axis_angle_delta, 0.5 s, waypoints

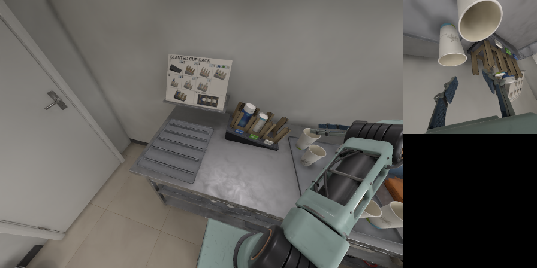R 669 -294 1066, 57 61 -55, -73 68 0, 71. Base. Head 17 47. Camera -4 158 1571, 65 20 -73, 29 -96 0

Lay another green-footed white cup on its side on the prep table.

position: 1.2 1.2 -7.1; gripper: 2.7
base: 0.0 0.0 0.0
